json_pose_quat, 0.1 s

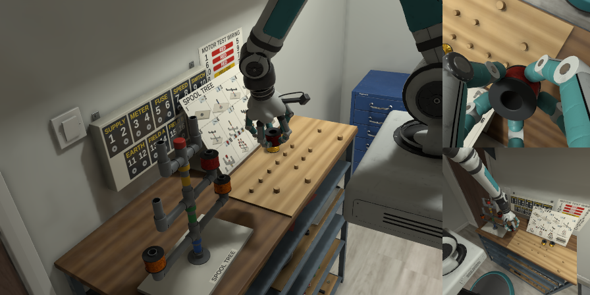R 455 -95 239, 2 -31 -95, 55 80 -25, 43, tips 0 -30 146, 27 -9 146, 17 24 146, -17 23 146, -29 -10 147. Base. Camera 12 757 767, 51 -70 -50, -84 -54 -10
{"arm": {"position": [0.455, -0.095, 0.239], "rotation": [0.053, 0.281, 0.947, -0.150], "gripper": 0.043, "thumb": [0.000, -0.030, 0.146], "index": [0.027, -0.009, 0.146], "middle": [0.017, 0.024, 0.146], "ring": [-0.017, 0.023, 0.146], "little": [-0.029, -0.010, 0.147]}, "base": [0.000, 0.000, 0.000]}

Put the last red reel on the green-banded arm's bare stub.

{"arm": {"position": [0.446, -0.042, 0.255], "rotation": [0.050, 0.281, 0.947, -0.146], "gripper": 0.029, "thumb": [0.000, -0.021, 0.142], "index": [0.012, -0.006, 0.140], "middle": [0.007, 0.011, 0.139], "ring": [-0.008, 0.012, 0.140], "little": [-0.012, -0.006, 0.140]}}
